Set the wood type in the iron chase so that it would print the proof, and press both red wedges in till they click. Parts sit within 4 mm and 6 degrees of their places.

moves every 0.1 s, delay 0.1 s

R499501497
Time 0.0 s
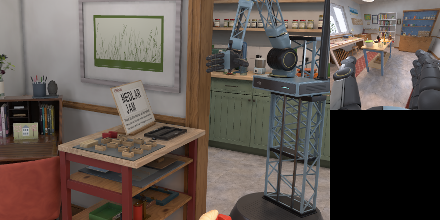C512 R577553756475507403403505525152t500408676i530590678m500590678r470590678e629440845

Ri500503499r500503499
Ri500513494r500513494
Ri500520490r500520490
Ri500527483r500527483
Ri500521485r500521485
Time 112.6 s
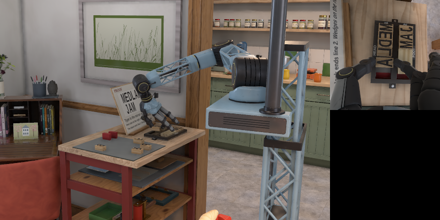C512 R490643804529588538586494449047t500463676i530617663m500533678r470616664e578541789

R500506500e500509501
R500504500e498504500
R499503500
hold
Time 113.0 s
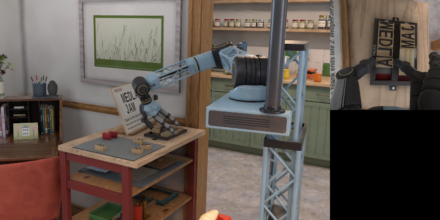C512 R490645804530588538586493449047t500463676i530617663m500533678r470616664e577544789

R499500501
R501502502501500501500
R502503501501500502500
R503503501502500503500t500502500i500499501m500497500r500499501
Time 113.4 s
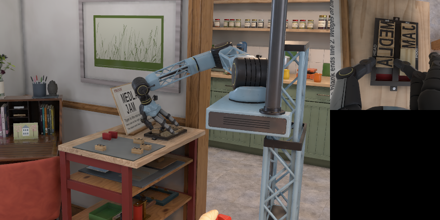C512 R489646805529588538586494449047t500463676i530617663m500533678r470616664e577544789

R502502501
hold
R501501500500500501500m500497499
hold
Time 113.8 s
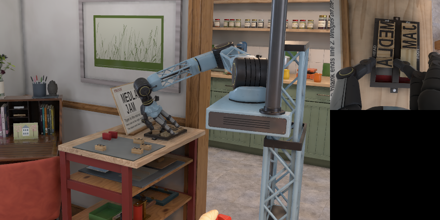C512 R490647805527588540586497449046t500463676i530616664m500533678r470616664e579544789

hold
hold
R500500500t500501500m500499500
R500499500t500500499m500499500
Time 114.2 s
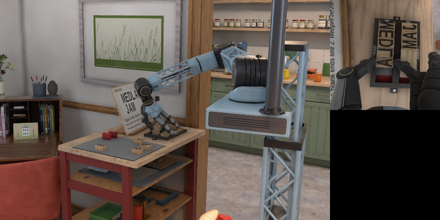C512 R490647805526588540586498449046t500463676i530616664m500532678r470616664e580544790

Rt500499500m500501500
R500499500
R500496500t500499500m500501500
R500492500t500498500m500502500
R499486498500498500500i500502498m500503500r500502498
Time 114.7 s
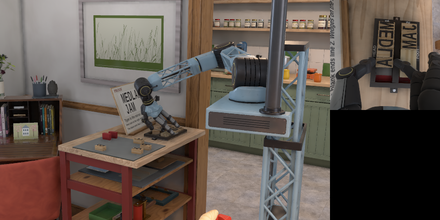C512 R490646805526588540586498449048t500462676i530616664m500533678r470616664e580544789

R499482493500493500500t500499500i500505496r500505496
R497485484500483500500t500498500i500507495m500504500r500507494e511488499
R495492474500473500500i500506495r500506495
R493499467500464500500i500504497r500504496
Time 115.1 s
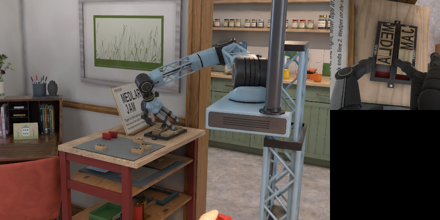C512 R490640802522588543591498458053t500461676i530620661m500537678r470620661e582539789

R492500463500459500500r500503498e521486498
R492500461500457500500e523487497
R493500462500457500500e526489497
R492500463499457500500e527487496
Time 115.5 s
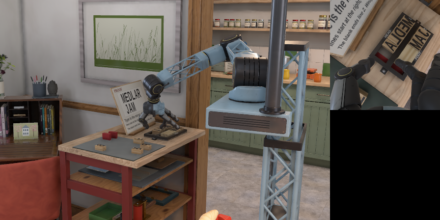C512 R486640788497588548599498511056t500459676i530624657m500539678r470625656e589534788

R492499463499457500500e526486495
R492500463499457501500e525486494
R491500463499457501500e522484494
R491500464499457501500e517481493
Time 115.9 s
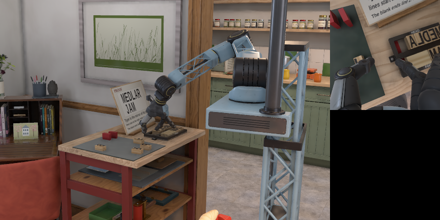C512 R483640773471588538576497565056t500459676i530624657m500539678r470625657e598528787

R491500464499457500500i500500499e508475492
R491500465499458500500e501469492
R490499467498459500500i500501499e488462490
R491499471498463500500e477458488
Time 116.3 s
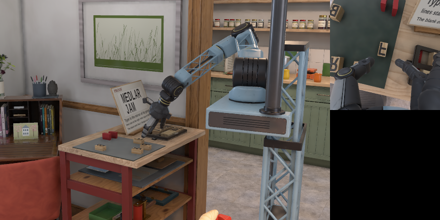C512 R479640757455588516526496596056t500459676i530623658m500539678r470625657e601518784

R491500474498468500500e466454486
R493500477499472500500
R493499483499478500500
R495499488499484500500
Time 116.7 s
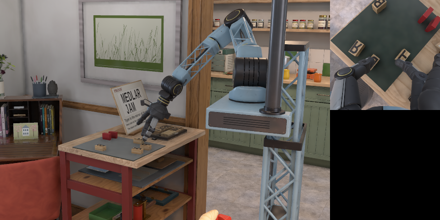C512 R476640745453588492480498598056t500459676i530625657m500539678r470625657e590502779

R495499492499488500500
R496499493500489500500e478484490
R496499492500489500500e496503501
R497501490500489500500e514521513
